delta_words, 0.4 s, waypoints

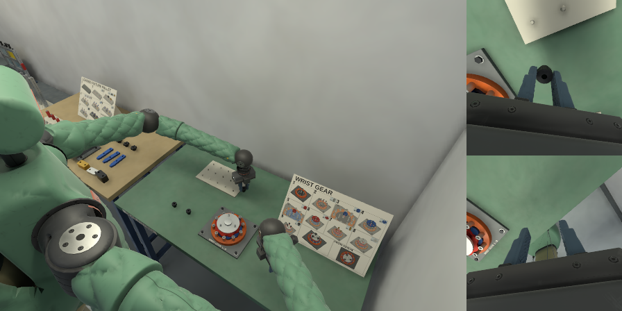R 103 976 483, 0 100 0, 41 0 -91, 48. L 25 1073 937, 0 100 0, 93 0 37, 25. Base. Camera 1159, -2 67 74, 100 3 0

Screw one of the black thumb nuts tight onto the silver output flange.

R right 0 tipaway 0 L left 6 up 31 near 34 ccw 38 close 25 B500500500
